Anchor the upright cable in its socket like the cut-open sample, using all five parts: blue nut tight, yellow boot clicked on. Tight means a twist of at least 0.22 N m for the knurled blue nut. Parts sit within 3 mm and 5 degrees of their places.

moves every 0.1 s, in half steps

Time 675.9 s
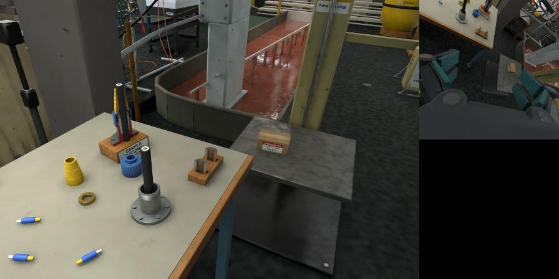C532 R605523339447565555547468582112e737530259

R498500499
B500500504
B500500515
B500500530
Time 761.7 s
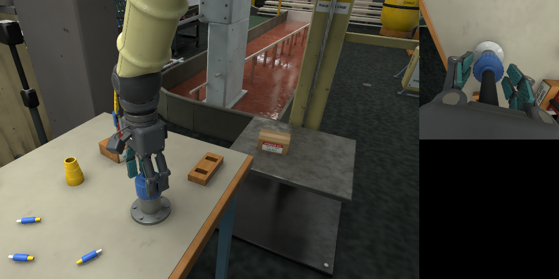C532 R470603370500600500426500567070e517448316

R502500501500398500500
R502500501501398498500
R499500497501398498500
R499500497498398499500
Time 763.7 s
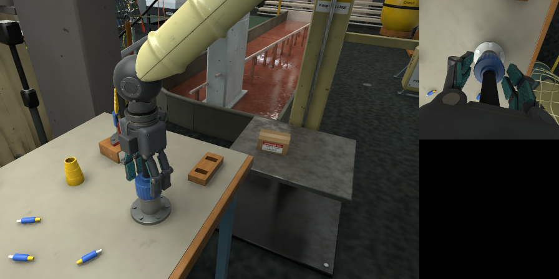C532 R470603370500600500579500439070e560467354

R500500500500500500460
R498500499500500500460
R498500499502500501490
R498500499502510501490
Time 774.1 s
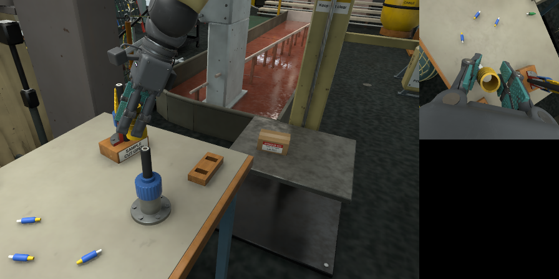C532 R464570376460590486465499594041e553434328

R554502479498490499500
R537506487499494497500
R524504491499496497500
R516502494
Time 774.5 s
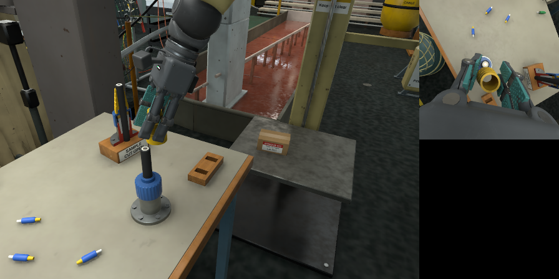C532 R473571373461591483460500592041e560432329

R511502496500498500500
R507502499
R504500497
hold
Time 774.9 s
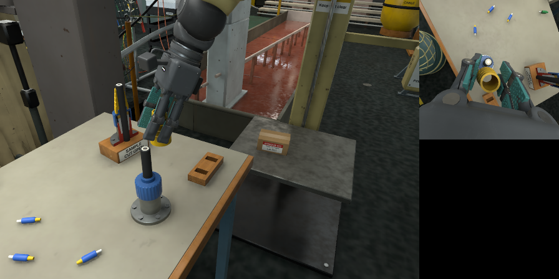C532 R475571372461590483459500591041e561432329

hold
hold
hold
hold
R486502491
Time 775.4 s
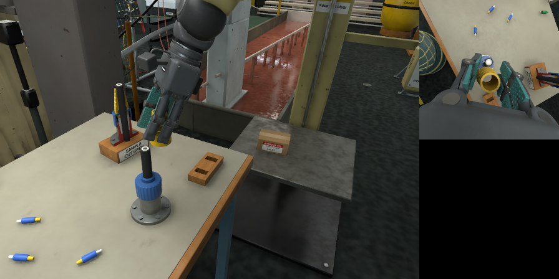C532 R475571372461591483459500591041e561432329

R472504485
R465508481
R465512481
R476518489
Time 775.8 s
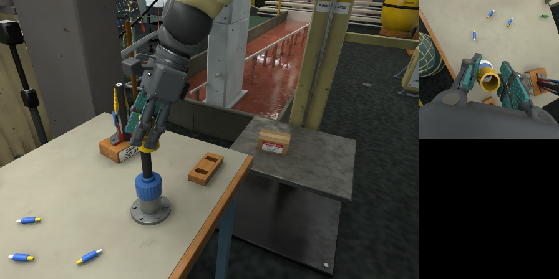C532 R468573368462591483459500591041e555433328

R493524497
R500528500
R500530500
R499540497
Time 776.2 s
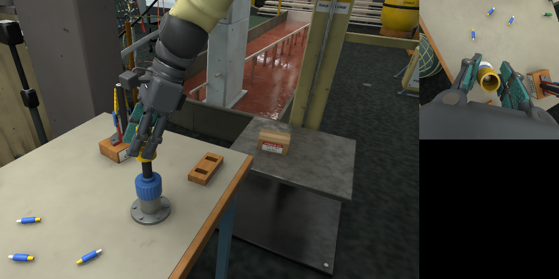C532 R468579368461591483459500591041e554437331

R499550497
R501554498e497536530
R501550498
R501536498
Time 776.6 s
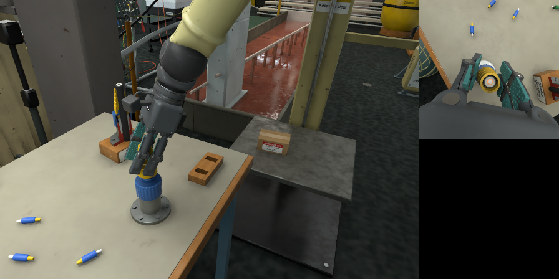C532 R467591368461590483459500591041e552444337

R499524497
R499512497
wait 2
R499502497
R499506497
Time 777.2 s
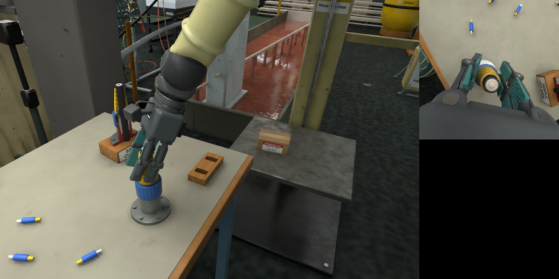C532 R467594368461591483459500591041e551446338

R499514497
R499520497
R499528497
R499532497
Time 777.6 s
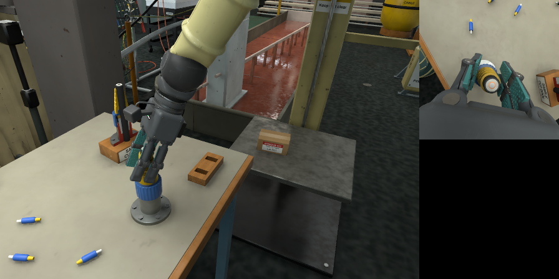C532 R467594368461591484460499591041e551447339

R499532497
hold
hold
R499522497
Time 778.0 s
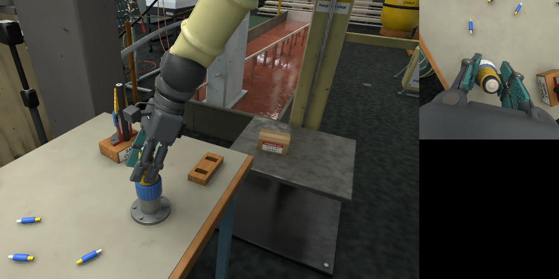C532 R467594368461591484460499592041e550447338

R499512497
R499502497
R499494497
R499492497
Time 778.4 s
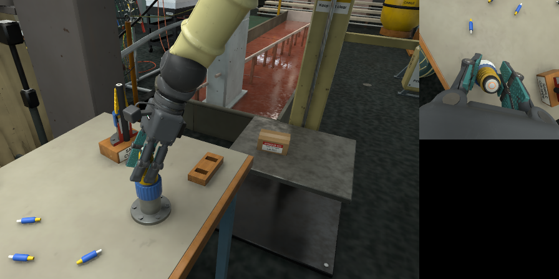C532 R467594368461591484459499591041e551446338

hold
hold
R499492497500498500534
hold
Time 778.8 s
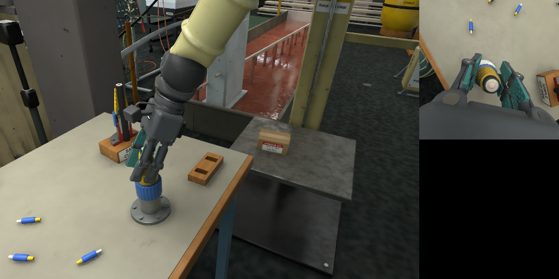C532 R467594368461591483459499591042e551446338

hold
R501498498498500499500
hold
hold
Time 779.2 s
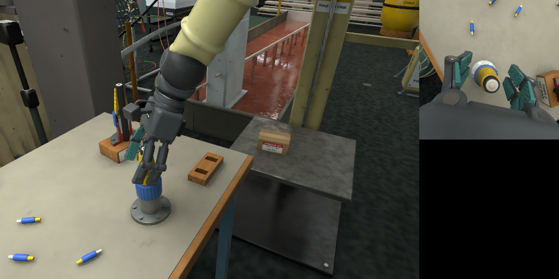C532 R467594368461591483459500591075e551446338

R502500501
hold
hold
R498500499
hold
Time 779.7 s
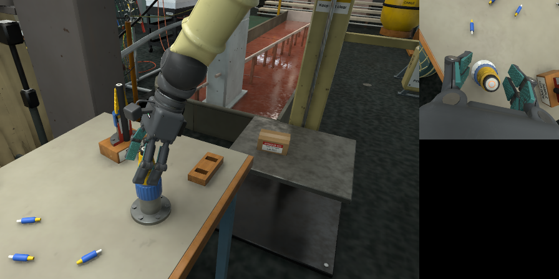C532 R468594368461591482459500591075e551446338

R503492499500500500515
R512480503
R524460509
R537438515
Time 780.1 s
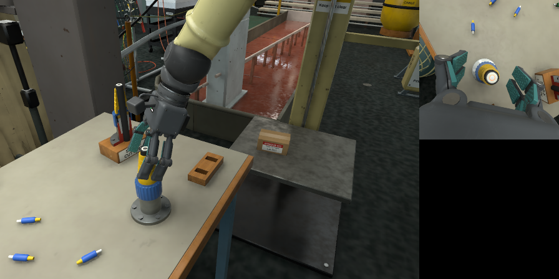C532 R470589369461591482459500591090e554443337

R548420520
R555408524e559444468
R557406525e563446465
R557408525
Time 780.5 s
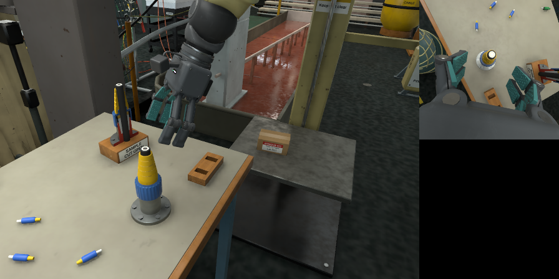C532 R480573374461590483459500591090e567431330

R548422520
R533444513
R520466509
R510482507
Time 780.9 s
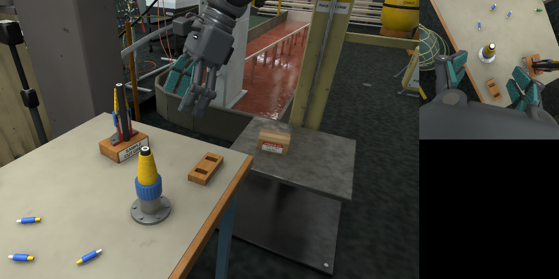C532 R490557378461590483459500591090e575424324

R505492503
hold
hold
hold
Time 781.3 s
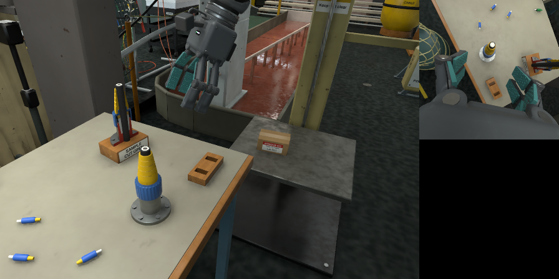C532 R491556378461591482459500591090e575424324

R498500499
hold
hold
hold
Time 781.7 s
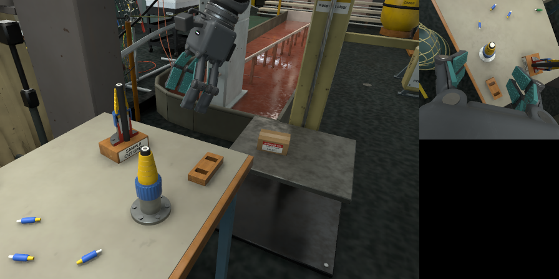C532 R490556378461591482459500591090e575424324

hold
hold
hold
hold
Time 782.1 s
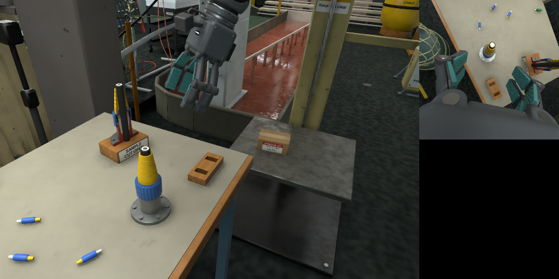C532 R490556378461591482459500591090e575424324

done
